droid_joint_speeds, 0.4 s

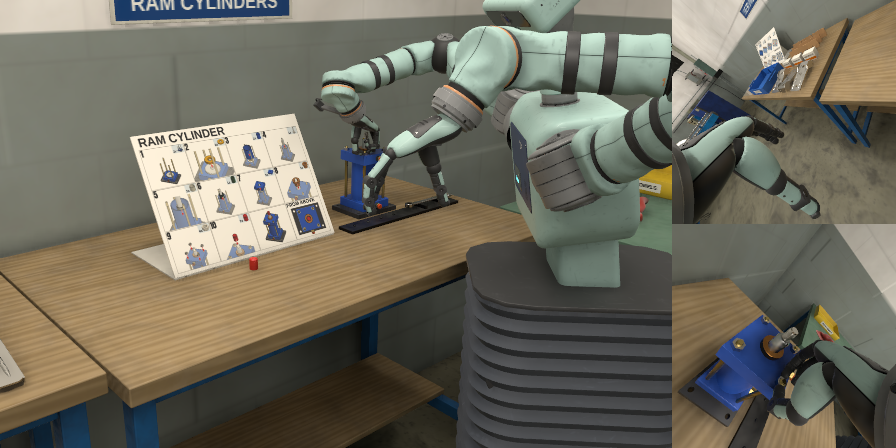R joints 108 86 -103 103 -136 143 -65, 419 -423 156, 1 0 -100, -75 -67 -1, 4, tips 14 27 90, 15 51 92, 5 36 62. L joints 74 147 -50 132 129 -69 57, 328 437 308, 0 0 -100, -94 -35 0, 81, tips 13 10 103, 18 -89 104, 3 -90 105. Torso joints 202. Base. Camera 346 1295 576, 8 -94 -33, -100 -9 1

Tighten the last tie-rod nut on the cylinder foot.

[-0.48, -0.03, 0.50, -0.64, 0.62, 0.21, 1.23, 1.00, 0.004, 0.041, -0.022, 0.007, -0.039, -0.026, 0.000, 0.000, -0.010, 0.01, 0.01, -0.01, 0.00, 0.00, 0.00, -0.01, 0.00, 0.000, 0.000, 0.000, 0.000, 0.000, 0.000, 0.000, 0.000, 0.000, 0.000, 0.000, 0.000, 0.000]
